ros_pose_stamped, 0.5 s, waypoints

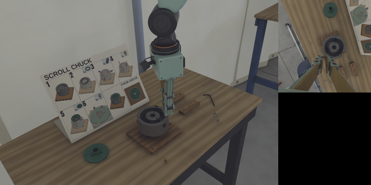R 380 -526 1015, -2 0 -100, -51 -86 1, 7. Camera 922 -4 1597, -52 -65 -56, -75 66 -8
pose: {position: {x: 0.3804, y: -0.5256, z: 1.0152}, orientation: {x: 0.965, y: -0.263, z: -0.008, w: 0.001}}
gripper: {position: 0.0073}

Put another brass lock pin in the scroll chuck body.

pose: {position: {x: 0.3902, y: -0.5263, z: 1.0130}, orientation: {x: 0.966, y: -0.259, z: -0.002, w: -0.001}}
gripper: {position: 0.0000}
